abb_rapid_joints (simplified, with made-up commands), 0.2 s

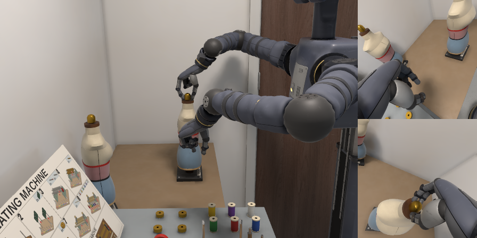R joints 109 59 -101 127 65 -85 87, 490 -238 354, 0 1 -100, 95 -31 -1, 20, tips 13 29 124, 24 64 125, 6 63 124, -10 41 57, -22 42 52. L joints 84 59 -93 122 75 -46 37, 460 120 263, -15 -21 -97, -82 57 0, 10, tips 14 -29 124, 15 -65 126, 6 -44 74, -10 -40 66, -21 -39 60. Torso joints 716. Base. Camera 487 1152 680, 3 -96 -29, -100 -2 -3
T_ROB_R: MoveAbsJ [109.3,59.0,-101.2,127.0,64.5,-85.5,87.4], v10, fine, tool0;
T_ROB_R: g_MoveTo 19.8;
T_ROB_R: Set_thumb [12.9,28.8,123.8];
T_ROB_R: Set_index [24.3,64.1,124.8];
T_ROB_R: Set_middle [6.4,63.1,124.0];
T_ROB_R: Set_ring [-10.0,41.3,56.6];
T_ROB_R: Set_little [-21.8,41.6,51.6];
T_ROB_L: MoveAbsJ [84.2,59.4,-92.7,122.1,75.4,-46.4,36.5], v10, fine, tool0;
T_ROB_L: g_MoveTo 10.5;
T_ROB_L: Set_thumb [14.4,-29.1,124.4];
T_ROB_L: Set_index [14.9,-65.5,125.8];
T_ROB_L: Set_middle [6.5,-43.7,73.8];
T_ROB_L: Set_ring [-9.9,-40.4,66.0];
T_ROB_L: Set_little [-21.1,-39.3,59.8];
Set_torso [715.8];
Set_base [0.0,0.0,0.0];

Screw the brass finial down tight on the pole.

T_ROB_R: MoveAbsJ [109.3,49.2,-102.0,122.0,68.5,-101.0,112.4], v200, fine, tool0;
T_ROB_R: g_MoveTo 5.3;
T_ROB_R: Set_thumb [17.4,42.7,119.8];
T_ROB_R: Set_index [23.1,57.6,123.1];
T_ROB_R: Set_middle [6.2,57.8,122.1];
T_ROB_R: Set_ring [-10.1,42.4,56.0];
T_ROB_R: Set_little [-21.6,42.1,51.2];
T_ROB_L: MoveAbsJ [84.1,59.5,-92.8,121.9,75.4,-46.3,36.3], v10, fine, tool0;
T_ROB_L: g_MoveTo 10.4;
T_ROB_L: Set_thumb [14.5,-29.4,124.4];
T_ROB_L: Set_index [14.7,-65.2,125.7];
T_ROB_L: Set_middle [6.3,-44.0,73.7];
T_ROB_L: Set_ring [-9.9,-40.5,65.8];
T_ROB_L: Set_little [-21.7,-39.1,59.1];
Set_torso [716.7];
